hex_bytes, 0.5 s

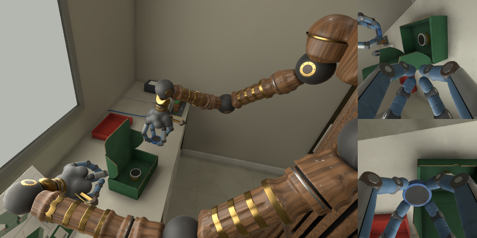R -38 655 783, -8 100 3, -89 -6 -46, 49, tips 0 -35 177, 35 -1 177, 0 34 178, -34 -1 178. L -233 650 517, 36 57 74, 42 60 -68, 16, tips 0 18 179, 17 0 179, 0 -17 178, -17 0 179. Base. Camera 846, 6 56 83, 99 -12 0

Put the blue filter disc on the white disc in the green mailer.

AB8C2C9E784B84180FD288008008008008008008008008008008008007FB8047FC800800800EB8800800800800800800800800800800800800800800800
